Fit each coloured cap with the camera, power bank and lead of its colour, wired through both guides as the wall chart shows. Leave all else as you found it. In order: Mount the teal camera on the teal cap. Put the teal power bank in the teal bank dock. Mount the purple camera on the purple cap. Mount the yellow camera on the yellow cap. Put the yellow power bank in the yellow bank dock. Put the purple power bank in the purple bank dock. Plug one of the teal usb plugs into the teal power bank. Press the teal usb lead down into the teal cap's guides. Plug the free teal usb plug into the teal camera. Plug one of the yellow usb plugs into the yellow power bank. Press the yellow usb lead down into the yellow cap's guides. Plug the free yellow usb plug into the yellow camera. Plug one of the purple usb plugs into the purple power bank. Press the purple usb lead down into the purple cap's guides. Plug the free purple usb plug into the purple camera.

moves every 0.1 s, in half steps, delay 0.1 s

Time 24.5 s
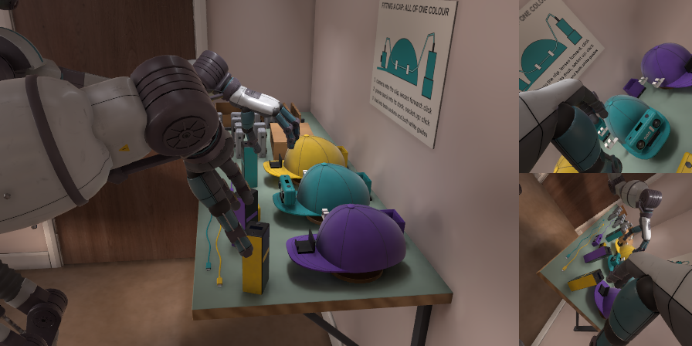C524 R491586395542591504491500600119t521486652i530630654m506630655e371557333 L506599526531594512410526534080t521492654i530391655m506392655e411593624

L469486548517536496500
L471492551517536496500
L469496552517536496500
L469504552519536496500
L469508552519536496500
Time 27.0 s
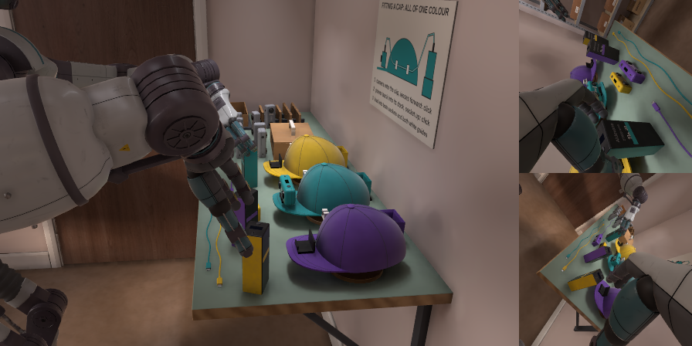C524 R491586395542591504491500600119t521486652i530630654m506630655e371557333 L488616564555582512480499598076t521490653i530394655m506393655e373583658

L504514501
hold
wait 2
Lt500497500i500503500m500504500
Lt500496500i500505500m500505500
Lm500505500
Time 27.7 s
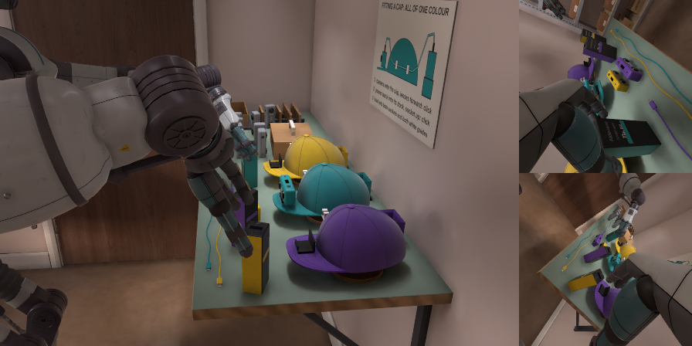C524 R491586395542591504491500600119t521486652i530630654m506630655e371557333 L488618564556582512480499598073t521489653i530396655m506396655e373584658

Lt500496500i500505500m500505500
Lt500496500i500505500m500505500
Li500505500m500505500
Lt500496500i500505500m500506500
Lt500496500i500505500m500506500
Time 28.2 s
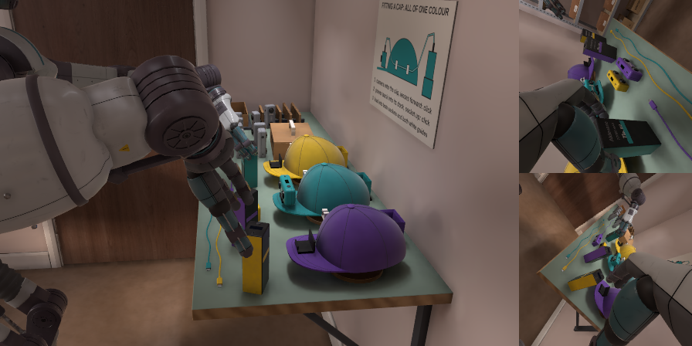C524 R491586395542591504491500600119t521486652i530630654m506630655e371557333 L488618564556582512480499598061t521484653i530403655m506402655e373584658

Lt500496500i500505500m500506500
Lt500496500i499500500m500500499
Lt500496499i500503499m500502499
Lt501485498i500509498m500506498
Lt502476496i500517497m500511498
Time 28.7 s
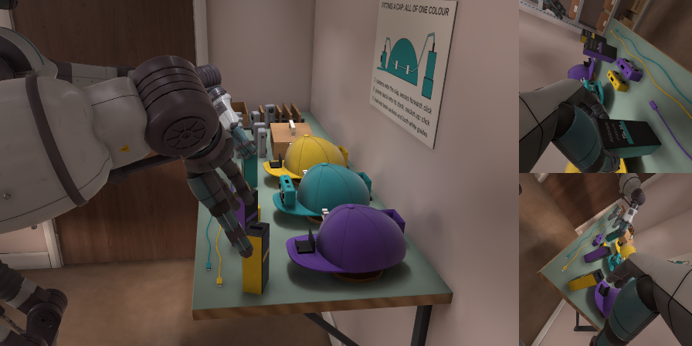C524 R491586395542591504491500600119t521486652i530630654m506630655e371557333 L488618564556582512480499598055t521481653i530405654m506405655e373584658

Lt502473495i500518497m500511498
Lt502472494i500519496m500512497
hold
L500484498e502490502
L505454495e512480500
L510422489e523472497
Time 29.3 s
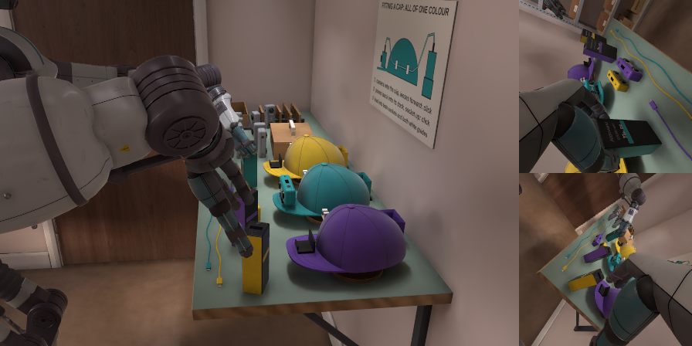C524 R491586395542591504491500600119t521486652i530630654m506630655e371557333 L489613564556582512480500598052t523479653i530407654m505407655e373582658

L513404482500502498500
L517400476
L526398471500502500500
L538410471500504500500
L552426471
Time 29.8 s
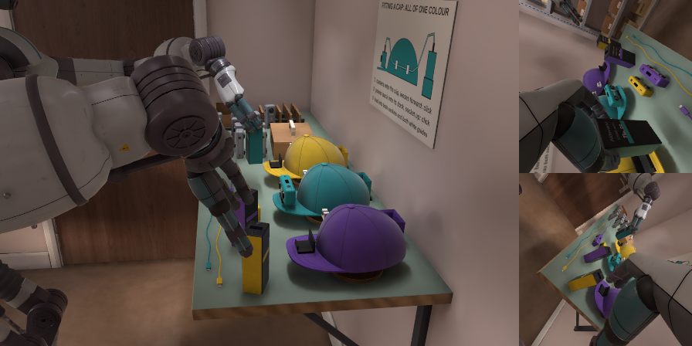C524 R491586395542591504491500600119t521486652i530630654m506630655e371557333 L495592558556582511482499598052t523479653i530407654m505407655e385576653

L568446475500502500500t500472494e568484457
L584464477500502500500e571486451
L598478479500504500500e572490445
L606492480e573494439
L608496480500502498500e571494435
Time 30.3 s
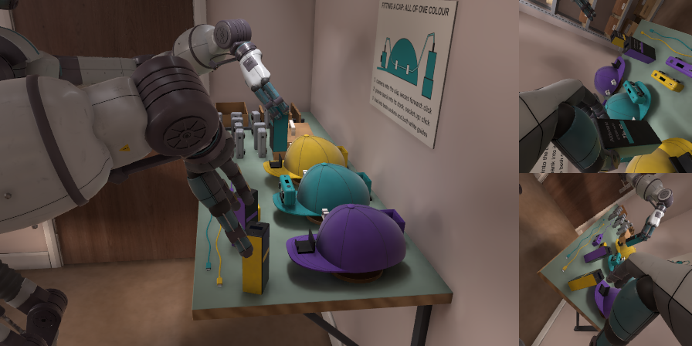C524 R491586395542591504491500600119t521486652i530630654m506630655e371557333 L516584552555583509485500599052t522479653i530407654m505407655e403573639

L610496480500502498500e568494432
L610496480501504496500e568490426
L610496480e567488422
L609496482500502498500e566484416
L607498482500502498500e565482410
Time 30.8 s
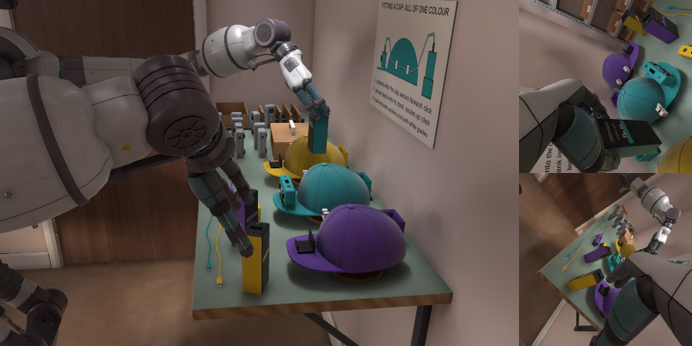C524 R491587395542591504491500600119t521486652i530630654m506630655e371557333 L544584547556583507488500599052t522479653i530407654m505407655e421571620

L601506481t499472494m501511497e561480409
L593518482503502496500e550484412
L577530486503502496500e541492421
L560534490501502496500e531498436
L539536493e520504456
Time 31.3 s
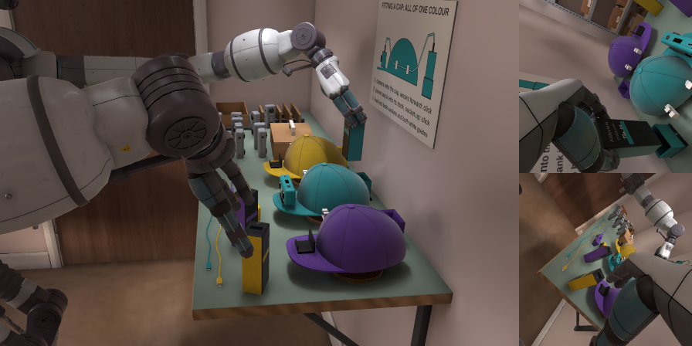C524 R491586395542591504491500600119t521486652i530630654m506630655e371556333 L566589543556583505491500600052t522479653i530407654m506407655e433567598

L523534497500500498500
L510522499
L502510500
hold
hold
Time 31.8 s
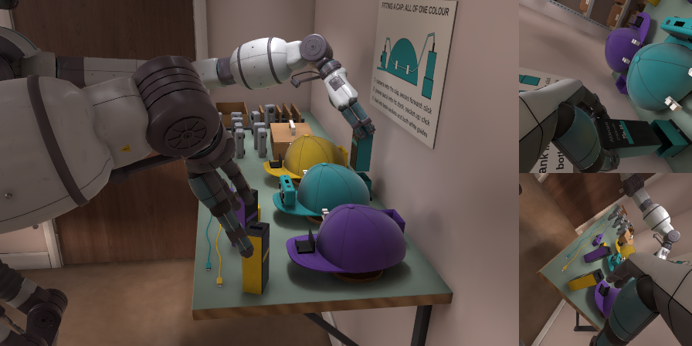C524 R491587395542591504491500600119t521486652i530630654m506630655e371557333 L569595542557582505491500600052t522479653i530407654m506407655e434569594

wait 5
L498494500
hold
hold
hold
L498510502498500498500
